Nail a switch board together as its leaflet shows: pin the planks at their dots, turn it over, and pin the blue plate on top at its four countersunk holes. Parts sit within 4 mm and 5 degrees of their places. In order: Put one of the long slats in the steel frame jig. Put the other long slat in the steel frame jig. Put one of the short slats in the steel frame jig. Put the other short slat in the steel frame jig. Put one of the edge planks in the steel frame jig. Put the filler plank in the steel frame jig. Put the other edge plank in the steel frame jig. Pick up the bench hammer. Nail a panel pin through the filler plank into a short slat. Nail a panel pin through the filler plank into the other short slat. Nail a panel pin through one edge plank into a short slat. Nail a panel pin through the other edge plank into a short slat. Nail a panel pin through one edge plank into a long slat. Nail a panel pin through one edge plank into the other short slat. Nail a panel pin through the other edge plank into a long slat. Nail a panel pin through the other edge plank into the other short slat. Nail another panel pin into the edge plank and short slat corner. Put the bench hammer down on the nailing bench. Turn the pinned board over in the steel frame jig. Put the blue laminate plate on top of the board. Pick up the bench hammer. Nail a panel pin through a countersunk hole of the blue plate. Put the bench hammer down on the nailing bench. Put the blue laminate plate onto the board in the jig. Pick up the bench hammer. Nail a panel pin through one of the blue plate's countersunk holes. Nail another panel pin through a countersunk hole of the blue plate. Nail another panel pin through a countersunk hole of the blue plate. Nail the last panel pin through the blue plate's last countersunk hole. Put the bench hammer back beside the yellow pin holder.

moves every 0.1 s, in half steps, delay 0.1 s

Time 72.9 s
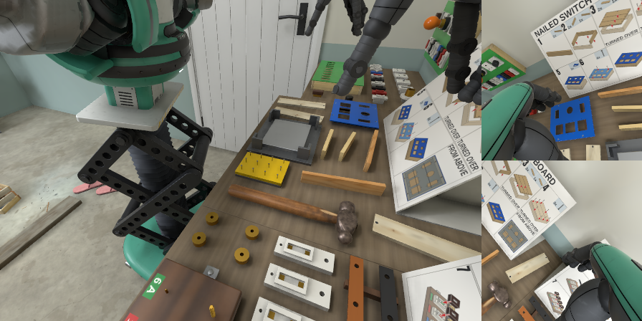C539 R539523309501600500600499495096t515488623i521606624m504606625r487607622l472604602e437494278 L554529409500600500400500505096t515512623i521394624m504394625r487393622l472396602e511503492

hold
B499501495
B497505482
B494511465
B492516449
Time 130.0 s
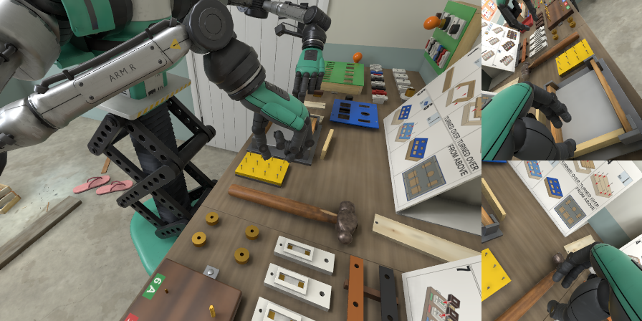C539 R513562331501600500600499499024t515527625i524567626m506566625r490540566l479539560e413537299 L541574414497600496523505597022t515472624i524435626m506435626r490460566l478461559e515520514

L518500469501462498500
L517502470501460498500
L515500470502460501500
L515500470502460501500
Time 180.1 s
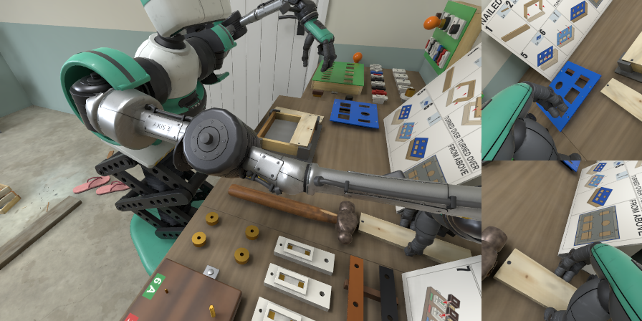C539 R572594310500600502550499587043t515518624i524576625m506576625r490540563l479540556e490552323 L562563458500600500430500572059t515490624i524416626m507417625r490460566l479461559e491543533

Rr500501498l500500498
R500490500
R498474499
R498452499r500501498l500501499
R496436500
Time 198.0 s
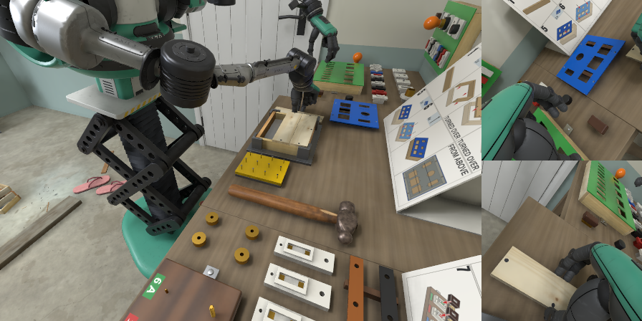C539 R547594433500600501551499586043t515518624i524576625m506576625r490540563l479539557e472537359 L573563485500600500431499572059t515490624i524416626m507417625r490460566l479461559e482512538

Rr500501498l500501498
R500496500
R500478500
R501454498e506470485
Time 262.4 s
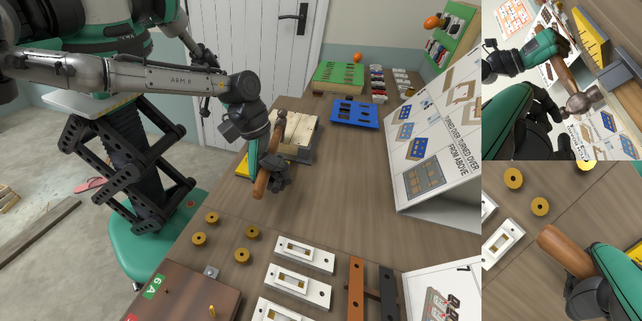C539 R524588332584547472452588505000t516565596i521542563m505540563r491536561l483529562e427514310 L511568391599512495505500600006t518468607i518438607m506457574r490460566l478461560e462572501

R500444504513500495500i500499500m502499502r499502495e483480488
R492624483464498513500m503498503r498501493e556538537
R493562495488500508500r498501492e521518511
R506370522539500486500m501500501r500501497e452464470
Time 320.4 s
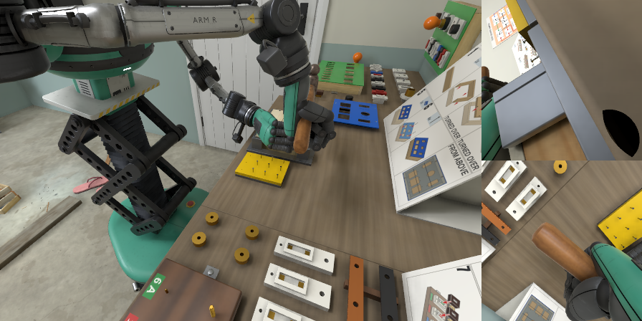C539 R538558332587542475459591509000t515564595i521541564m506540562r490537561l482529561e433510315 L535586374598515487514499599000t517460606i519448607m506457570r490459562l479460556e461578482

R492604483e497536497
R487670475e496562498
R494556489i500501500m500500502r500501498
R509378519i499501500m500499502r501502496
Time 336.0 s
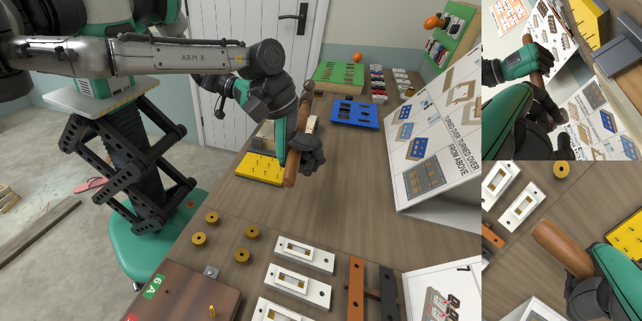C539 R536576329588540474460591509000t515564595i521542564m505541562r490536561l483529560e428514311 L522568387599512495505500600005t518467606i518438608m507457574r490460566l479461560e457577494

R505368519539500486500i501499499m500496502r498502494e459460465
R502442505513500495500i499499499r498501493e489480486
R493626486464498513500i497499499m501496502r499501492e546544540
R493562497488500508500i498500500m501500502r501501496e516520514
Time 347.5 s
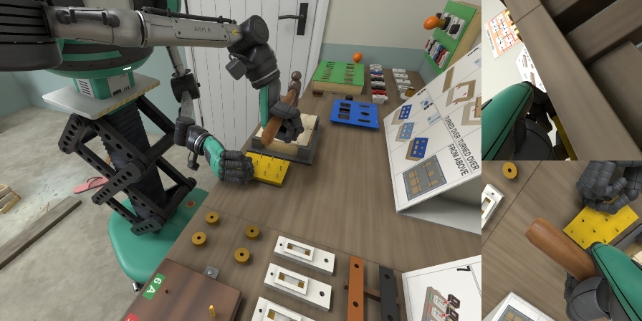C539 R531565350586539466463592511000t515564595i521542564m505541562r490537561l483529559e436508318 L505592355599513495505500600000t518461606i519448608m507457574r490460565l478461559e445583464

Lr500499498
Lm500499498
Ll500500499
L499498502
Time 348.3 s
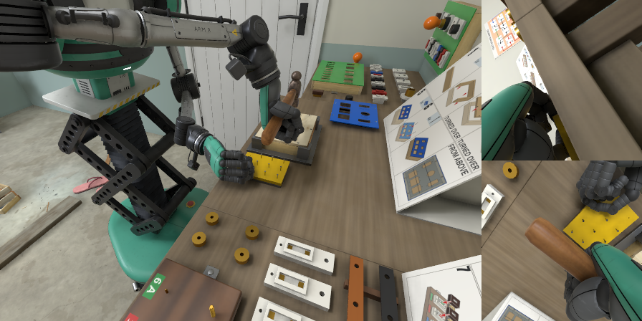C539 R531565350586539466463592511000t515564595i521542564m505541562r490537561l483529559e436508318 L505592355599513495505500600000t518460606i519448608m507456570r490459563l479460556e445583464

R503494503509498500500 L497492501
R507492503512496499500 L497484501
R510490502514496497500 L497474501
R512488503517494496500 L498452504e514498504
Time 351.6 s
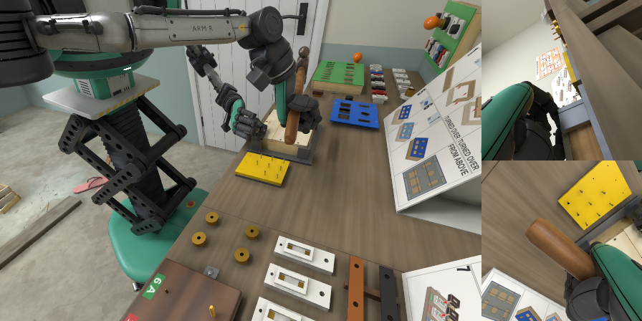C539 R540560352592537486468591527000t515564595i521542564m505541562r490537561l483529559e433511315 L513585382585516450549511587000t517460606i520449608m507456570r491459562l479460555e458571506

hold
R471494487497502503500
R441488474489504506500e470474478
R416484463481504509500e456470470
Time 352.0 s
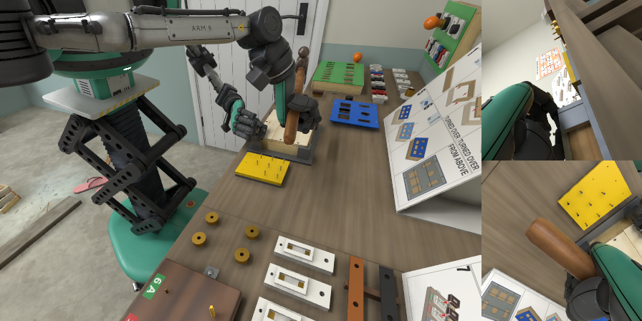C539 R538560352592537485468591526000t515564595i521542564m505541562r490537561l483529559e432511314 L513585382585516450549511587000t517460606i520449608m507456570r491459562l479460555e457571506

R410482461478506510500
R418490464481506509500
R438488471486504507500
R464492482
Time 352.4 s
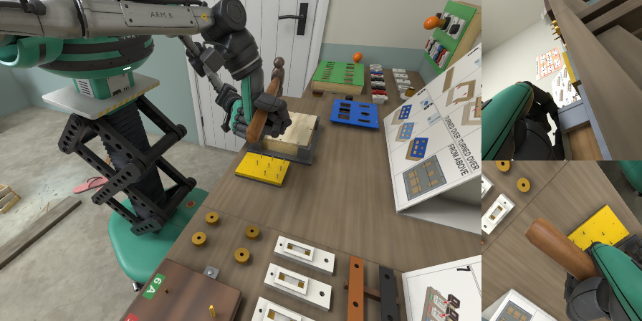C539 R521557344589538475463592511000t515564595i521542564m505541562r490537561l483529559e423506308 L513585382585516450549511587000t517460606i520449608m507456570r491459562l479460555e457571506

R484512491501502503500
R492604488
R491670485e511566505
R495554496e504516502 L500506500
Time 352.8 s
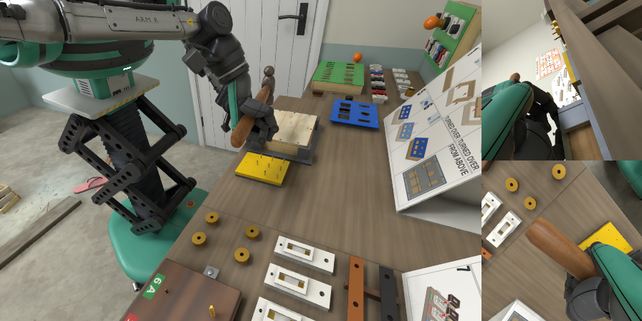C539 R517564341588538473462592508000t515564595i521542564m505541562r490537561l483529559e420508307 L513585382585516450548511587000t517460606i520449608m507456570r491459562l479460555e457571506

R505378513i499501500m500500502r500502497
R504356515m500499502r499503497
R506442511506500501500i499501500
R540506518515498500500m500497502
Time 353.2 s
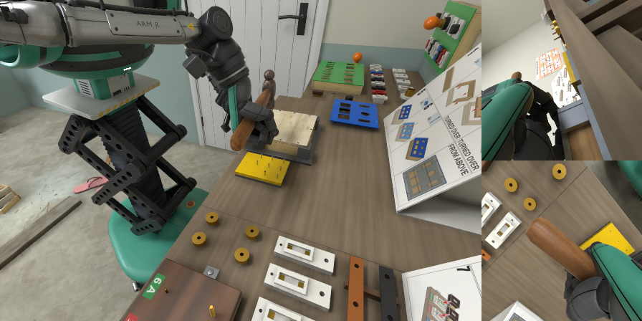C539 R517558341588538473462592508000t515564595i520542564m505541562r491536561l483529560e420506307 L513585382585516450549511587000t517460606i520449608m507456570r491459562l479460555e457571506

R579506534527496494500i500500499r499502495
R594500543532494492500m501496502r499502494
R585498541532494492500
R566496533527496492500
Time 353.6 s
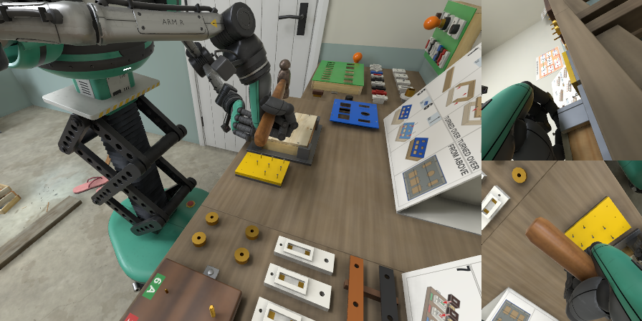C539 R529560347590539479464592517000t515564595i520542563m505540562r490537561l482529560e428508311 L513585382585516450549511587000t517460606i520449608m507456570r491459562l479460555e457571506

R547496523520496494500
R525498513
hold
R499496502506500501500
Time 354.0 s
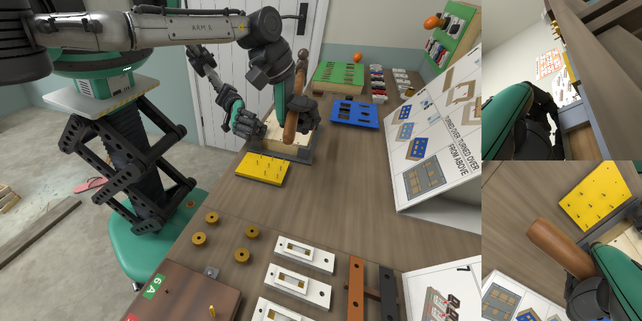C539 R540560352592537485467591527000t515564595i520542563m505540562r490537561l482529560e433511315 L513585382585516450549511587000t517460606i520449608m507456570r491459562l479460555e457571506

R498496499506500501500
hold
R485496494501500503500
R457492483495502507500
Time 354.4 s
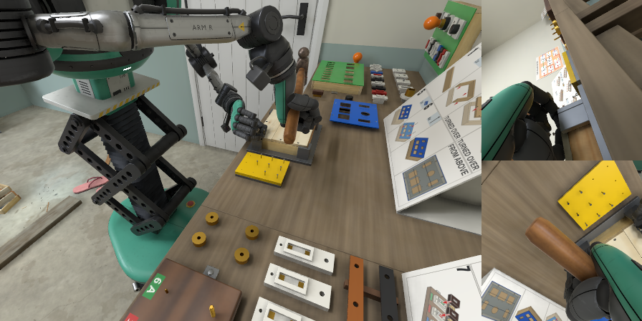C539 R540560352592537486468591527000t515564595i520542563m505540562r490537561l482529560e433511315 L513585382585516450549511587000t517460606i520449608m507456570r491459562l479460555e457571506

R430488471487502510500e462476472
R412486466484504512500e457470473
R414488467483504514500
R426490470486504511500
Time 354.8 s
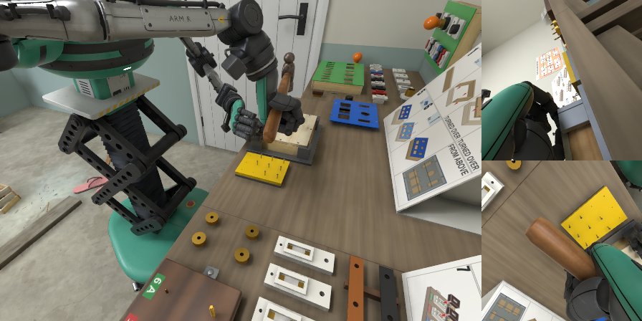C539 R528558347590540480463591518000t515564595i520542563m505540562r490537561l482529560e427507311 L513585382585516450549511587000t517460606i520449608m507456570r491459562l479460555e457571506

R451494478492504509500
R476496490
R490554489
R489658475
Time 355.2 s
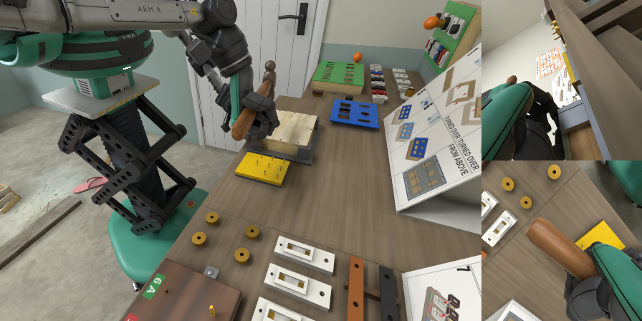C539 R517557343587542475459591510000t515564595i520542563m505540562r490537561l482529560e421505307 L513585382585516450549511587000t517460606i520449608m507456570r491459562l479460555e457571506

R489632480
R499456506e503478503
R510346526
R506394522
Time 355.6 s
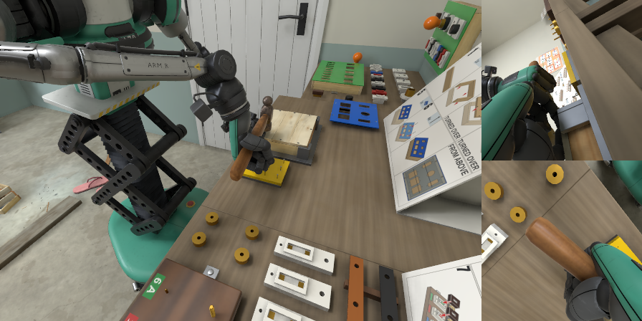C539 R516572340586543474458590510000t515564595i520542563m505540562r490537561l482529560e421511307 L513585382585516450549511587000t517460606i520449608m507456570r491459562l479460555e457571506

R520488513513498501500
R564512519521496496500
R593508532529496493500
R596504540532494492500
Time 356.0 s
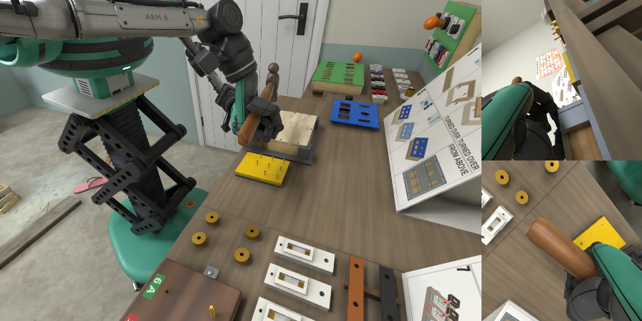C539 R522560344587543478459590514000t515564595i520542563m505540562r490537561l482529560e424507309 L513585382585516450549511587000t517460606i520449608m507456570r491459562l479460555e457571506

R581502535529494493500
R561500525523496493500
R537500514518498495500
R516498507
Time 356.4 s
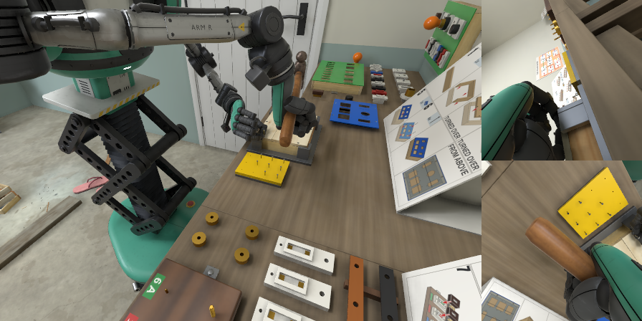C539 R539562351590542487463589527000t515564595i520542563m505540562r490537561l482529560e433511315 L513585382585516450549511587000t517460606i520449608m507456570r491459562l479460555e457571506

hold
hold
hold
hold
Li500501500
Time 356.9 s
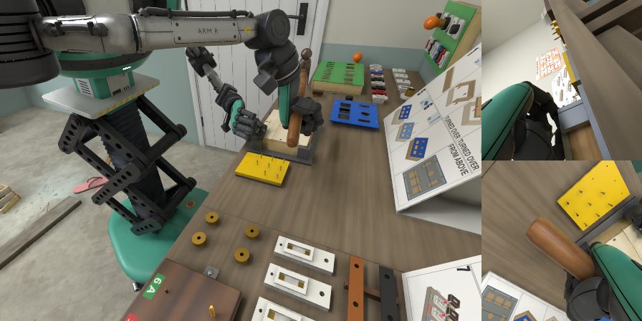C539 R541562352591540488464589529000t515564595i520542563m505540562r490537561l482529560e434512316 L513585382585516450549511587000t517460606i520448608m507456570r491459562l479460555e457571506

Lt500501500i500499500
Lt500502500i500498500
Lt500503500i500497500
Lt500504500i500497500
L498506499t500507501i499492500m500500501r500500501l500500501
Lt501509501i498490500m500500503r500500502l500500502
Lt502509501i498491500
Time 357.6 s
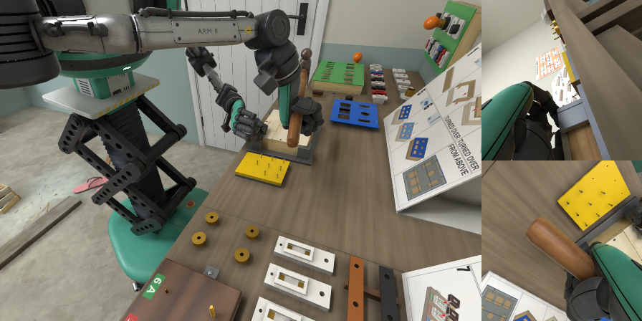C539 R541562352591540488464589529000t515564595i520542563m505540562r490537561l482529560e434512316 L513586382585516450548511587000t516464606i520445607m507456570r491459562l479460556e457571506

Lt504508501i499497500m499500503r500500502l500500502
Li500501500r499500502
R499498502 Lt505504500l500500502
Lt505502501m500500501
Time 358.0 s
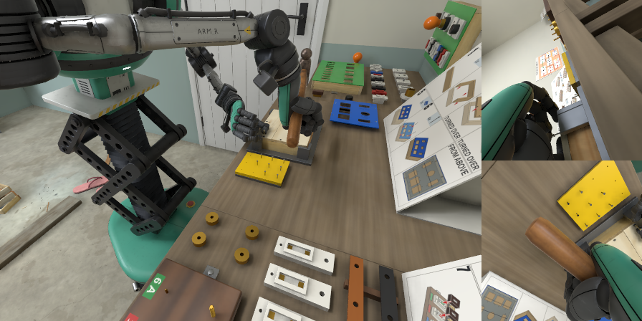C539 R541562352591540488464589529000t515564595i520542563m505540562r490537561l482529560e434512316 L512586382585516450549511587010t515472606i518437607m506456573r490459565l478460558e457571506

L501500503r500501501
L498494505t506500501
L478486515498496499500
L460480526498492499500t504500499
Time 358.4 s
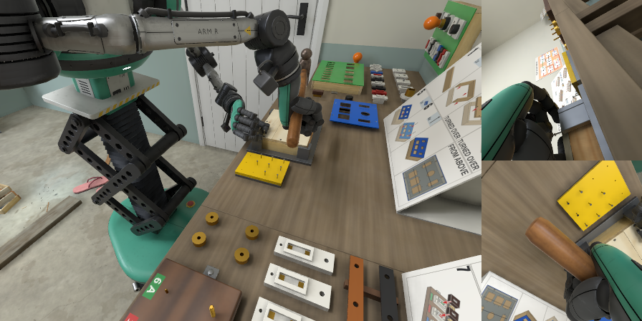C539 R541562352591540488464589529000t515564595i520542563m505540562r490537561l482529560e434512316 L513585382585516450549511587010t517472607i518438607m506456574r490460566l478460559e458571507

L456470531503482497500t502499499
L465460530507470494500t499498500
L473454527507462494500t497496500e446524489
L477456527507460494500t497497500e446528479
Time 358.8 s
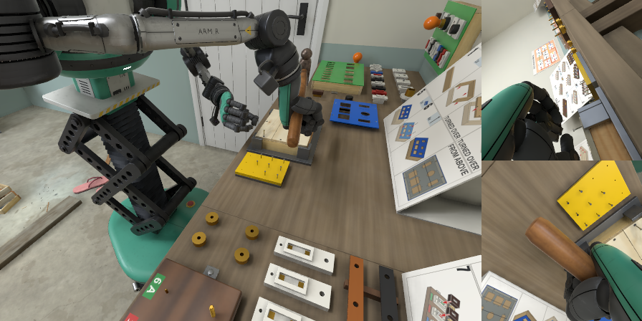C539 R541562352591540488464589529000t515564595i520542563m505540562r490537561l482529560e434512316 L506580388591516461538508592009t521471606i518438607m506456574r490460566l478460559e449572510

Re502494501 L480458526509464495500e449528471
L483462523509468495500t499499500e449524467
L488468519506474496500e461518470
L490478513503480497500e471514476
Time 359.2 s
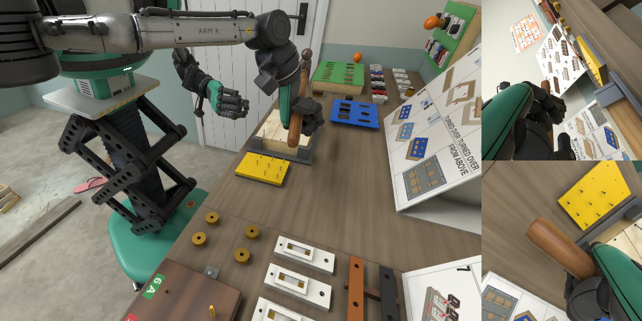C539 R541562352591540488464589529000t515564595i520542563m505540562r490537561l482529560e434511316 L502571394598514485515502599006t518468606i518438607m506456574r490460566l478460559e438577505

L492488508e484508486
L497496503501496498500e493504495
hold
hold
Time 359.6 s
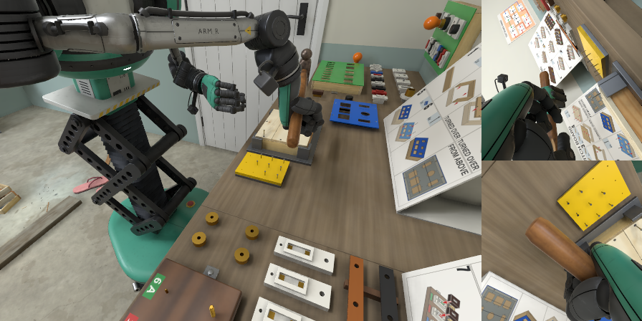C539 R541562352591540488464589529000t515564595i520542563m505540562r490537561l482529560e434511316 L501569396599513494506500600006t518468606i518438607m506456574r490460566l478460559e435579502

hold
R465490489503502503500
R431484479501502503500
R403476466501504503500
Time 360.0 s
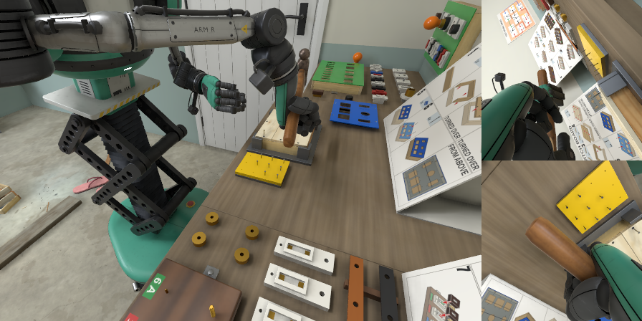C539 R537561351590541487463589529000t515564595i520542563m505540562r490537561l482529560e433511315 L501569396599513494506500600006t518468606i518438607m506456574r490460566l478460559e435579502

R395474465501506503500e419480451
R407476468501506503500
R425482476501504503500
R456490485503502503500
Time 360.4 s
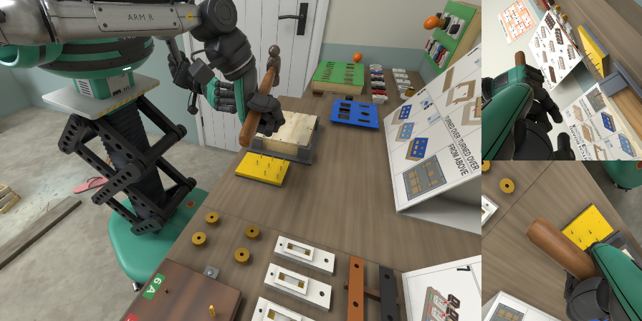C539 R518557344590541483464589527000t515564595i520542563m505540562r490537561l482529560e418508305 L501568396599512494506500600006t518468606i518438607m506456574r490460566l478460559e435579502

R484516491496502505500
R499636478460500517500
R497722468434500526500e597560549
R495572491483500510500i501500500m500500501r500501498e530516515
